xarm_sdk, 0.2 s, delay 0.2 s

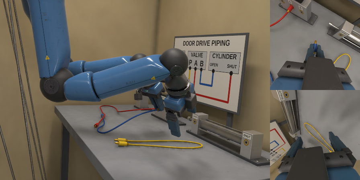R 492 -326 128, 48 37 -79, -73 -33 -60, 94. L 581 -23 110, 57 21 -79, 33 -94 -1, 13. Base. Camera -22 -1037 321, 43 89 -13, 90 -42 7
right.set_servo_cartesian([492.1, -326.2, 127.9, -142.9, 6.4, -60.9])
right.set_gripper_position(850)
left.set_servo_cartesian([581.4, -22.8, 110.4, -179.4, -37.6, 19.2])
left.set_gripper_position(120)
base.move(0.0, 0.0, 0.0)

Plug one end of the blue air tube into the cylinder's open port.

left.set_servo_cartesian([616.0, -98.9, 87.0, -180.3, -37.4, 2.9])
left.set_gripper_position(0)
